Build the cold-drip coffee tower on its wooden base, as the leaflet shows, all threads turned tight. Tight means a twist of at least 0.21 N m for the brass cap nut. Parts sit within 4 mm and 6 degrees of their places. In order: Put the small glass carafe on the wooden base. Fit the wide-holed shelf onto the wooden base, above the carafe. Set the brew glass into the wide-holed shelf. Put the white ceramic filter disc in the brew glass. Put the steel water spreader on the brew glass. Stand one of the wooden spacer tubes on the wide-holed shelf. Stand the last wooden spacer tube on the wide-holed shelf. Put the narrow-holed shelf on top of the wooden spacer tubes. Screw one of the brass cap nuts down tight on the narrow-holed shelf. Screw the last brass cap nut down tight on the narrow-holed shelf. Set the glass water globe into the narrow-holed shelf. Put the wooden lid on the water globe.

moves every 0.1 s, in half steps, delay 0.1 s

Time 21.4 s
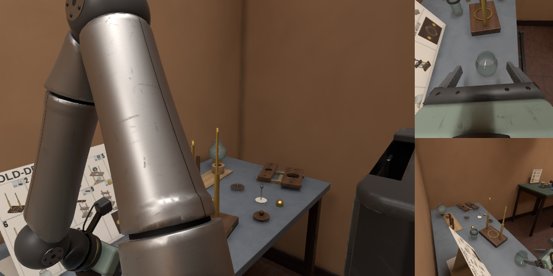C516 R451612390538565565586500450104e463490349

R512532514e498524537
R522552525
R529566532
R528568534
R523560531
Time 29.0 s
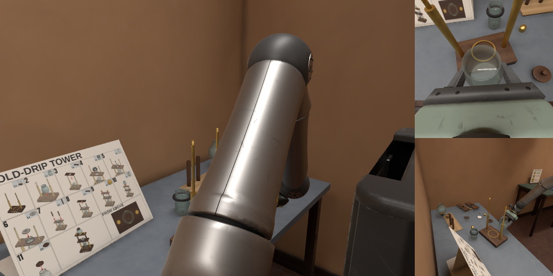C516 R511617444440566545560500580077e522507367

R455512533
R440514544
R431516551498500500500
R435518549
R451520536
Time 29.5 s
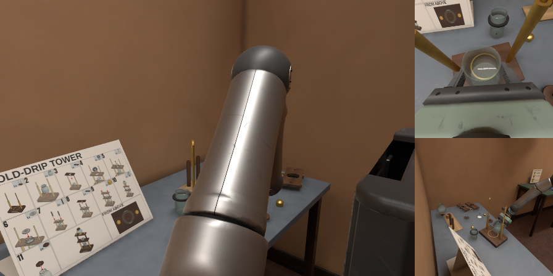C516 R496621455440566544560501580077e516511373

R469522523
R486520512
R494520503
R500516500
R502516500
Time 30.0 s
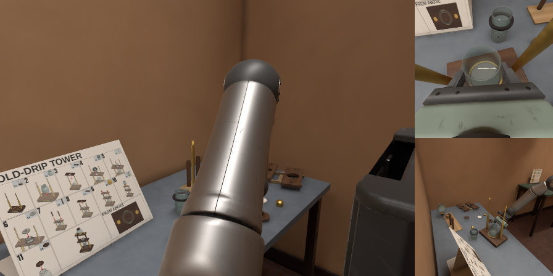C516 R490626459440566545560501580077e513516378

hold
hold
R500502500500500500513
hold
hold
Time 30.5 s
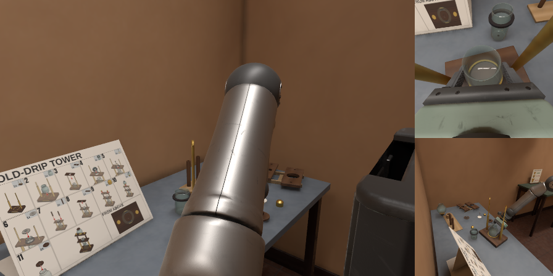C516 R490628459439566545560501580090e514518379

hold
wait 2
R511496490
R523490480
R540482470
R549478462
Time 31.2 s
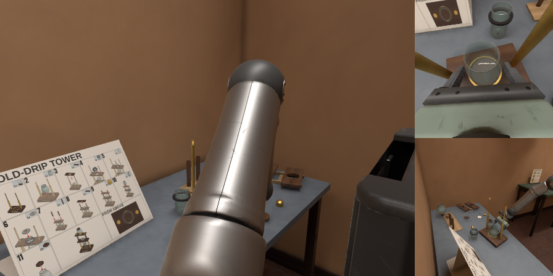C516 R494626457440566545560501580090e515516378

R551472462
R545464467498500500505e517470469
R529446477
R514428488500500500504
R504416497
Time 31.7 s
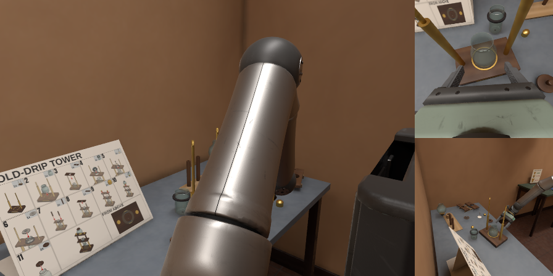C516 R505615448440566545560501580099e519508370

R500410500500498500504
R500414500
R500424500
R500444502
R498466502
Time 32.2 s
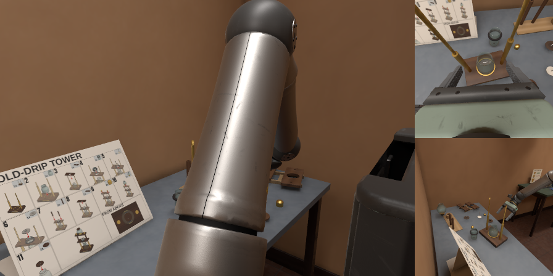C516 R505592448439566544560501580103e513496359

R500484500
hold
R500500500
hold
hold
B500494500
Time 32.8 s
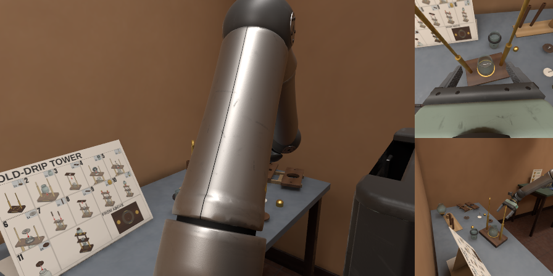C516 R505589448439566544560501580103e512494357

B500483500
B499471500
B498460500
B499451500
B499444500
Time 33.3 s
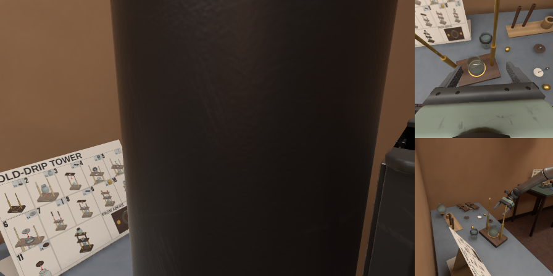C516 R515589459439566544560501580103e519494366

B498440500
B499437500
B499436499
B498438499
B498443500
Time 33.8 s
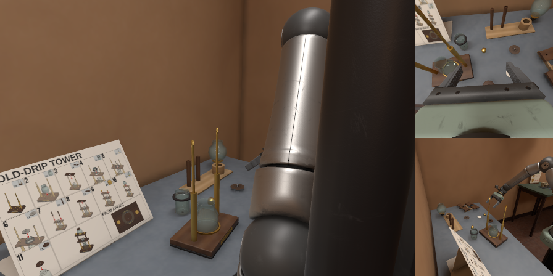C516 R537589485439566544560501580103e541494392

B499449500
B499457500
B499467500
B500478500
B500490500
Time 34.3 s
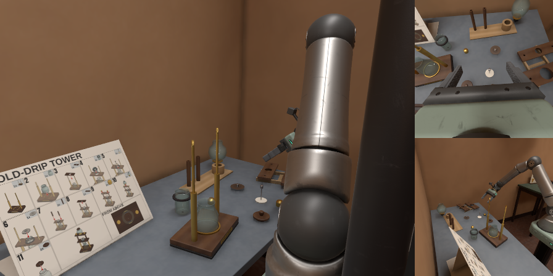C516 R553589504439566544560501580103e558494412

hold
hold
hold
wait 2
R500502502
R505512505496506499500
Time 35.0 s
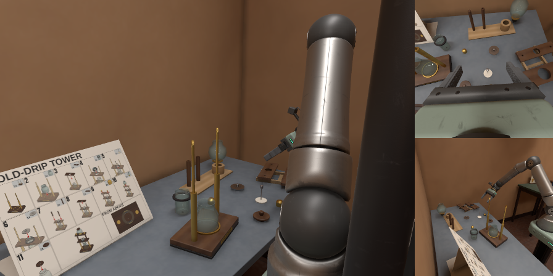C516 R553589505439566544560501580103e560494414

R510526513491514495500e503506508
R517540520487522492500e506510511
R526552524484530490500e506516515
R529562532484538488500e507518519
R536566537484546486500e508522523
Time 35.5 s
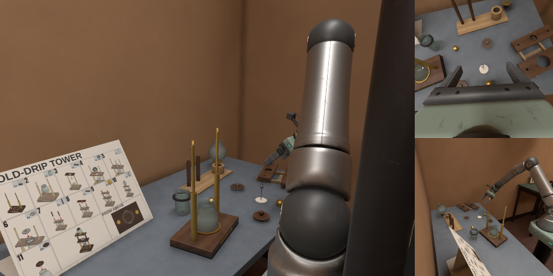C516 R557598509450573547572505569103e561497417

R541564540488550488500e508524525
R545560542492554487500e508528527
R547554543498558488500e508528527
R546544546504558489500e510530525
R543534544511558492500e510530525
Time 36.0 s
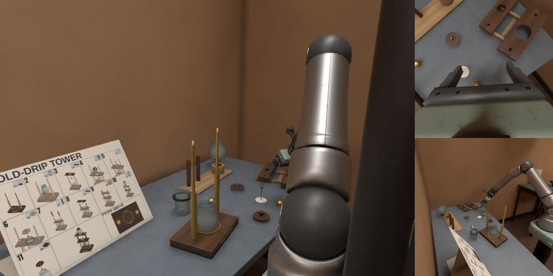C516 R568615520484582555596500527103e563504424

R539524543517554493500e510530523
R534514537517548495500e509528521
R528504534522542499500e509526517
R522500527520536499500e508522513
R515498520518528501500e506518511
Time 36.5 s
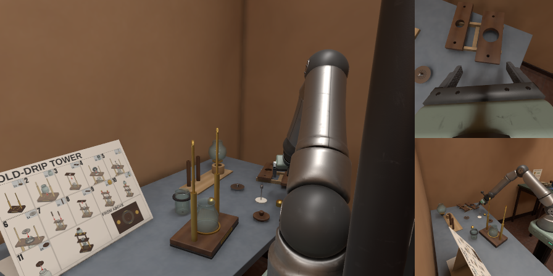C516 R578621531517573566598496479103e565512431

R510496515514520500500
R505500507508510501500
hold
R502498500502500500500
hold
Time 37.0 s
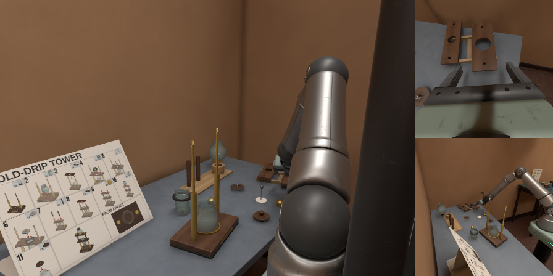C516 R581621535528566570593500463103e567515432

R500500500
hold
hold
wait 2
R503510508
R507522517
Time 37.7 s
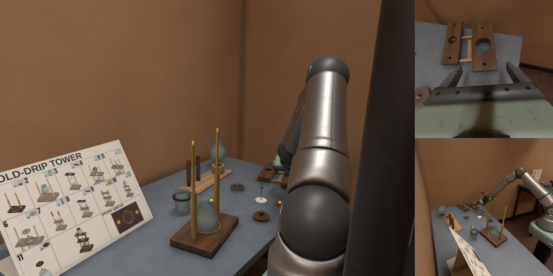C516 R581621535528565570593500463103e567515432

R511536529
R514544536500502498500
R516548538
R513544534
R512532524
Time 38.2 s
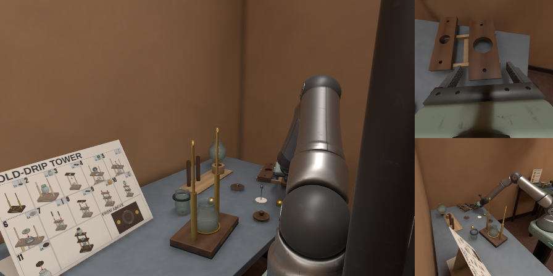C516 R584632544529566570593499463103e567526439

R507520517
R503510508
hold
hold
hold
hold
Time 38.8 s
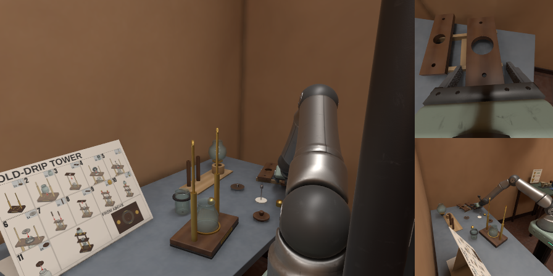C516 R586636547529565570593499463103e567533442

hold
hold
R500500500500500500464
hold
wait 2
R500490500
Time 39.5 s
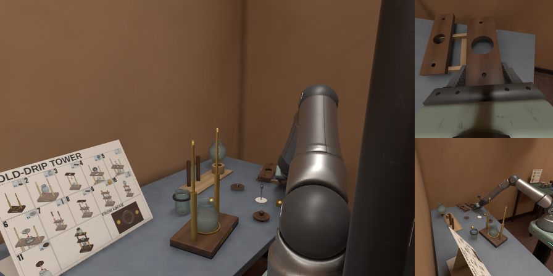C516 R586636547529565570593500463080e567533442

R500474500
R498456500
R491442497
R474434492
R453430481
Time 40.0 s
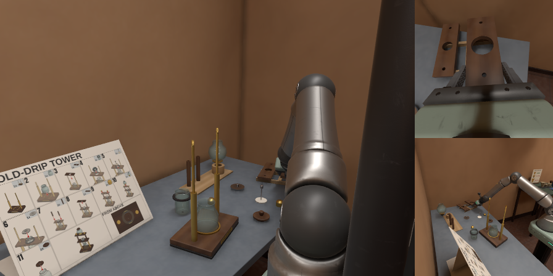C516 R584625546528566570593500463080e563526440

R434428476
R429426473500502500500
R427426473
R425426473
R427426473e451446457
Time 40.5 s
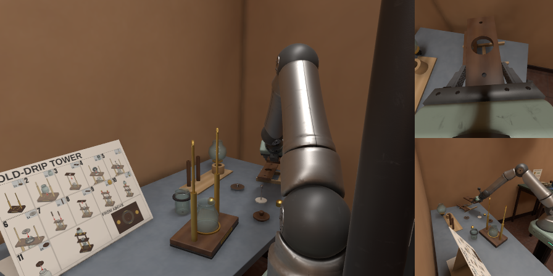C516 R566605539529566570592500462080e548508432

R427426473500502500500e465452455
R427428473500502500500
R425428473
R427426473500502500500
R427426471
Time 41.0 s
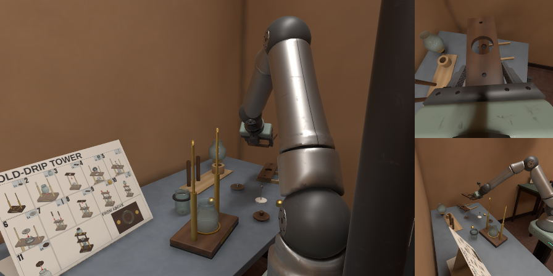C516 R545584531530566569592500461080e537495419

R424430469
R426432465
R425436461500502500500
R424440455
R424446451
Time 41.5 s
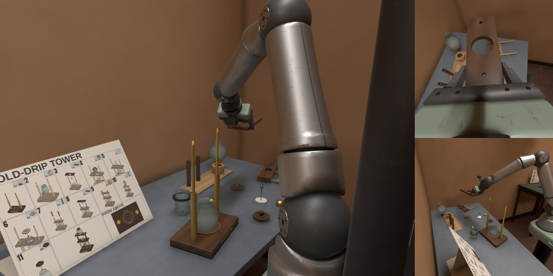C516 R525566521531566569591500459080e533486406

R423450445502502500500
R424458439
R425464433500502500500
R428470430
R428478426
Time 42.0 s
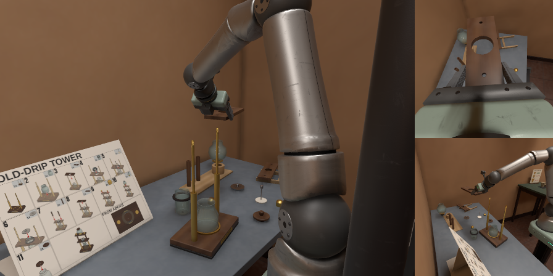C516 R503554504532566569591500458080e528480393

R429484422500502500500
R431490418
R434494417500502500500
R436496417
R436500415500502500500
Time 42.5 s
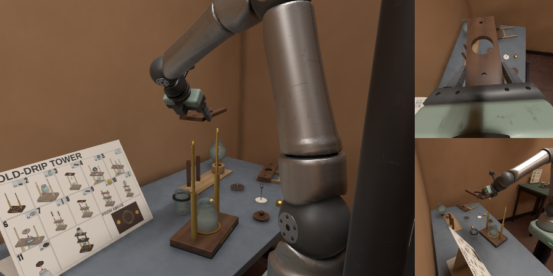C516 R484550481532566568590500457080e525477383

R436500413e492498487
R438500416
R442500424500502500500
R452500437
R467500457
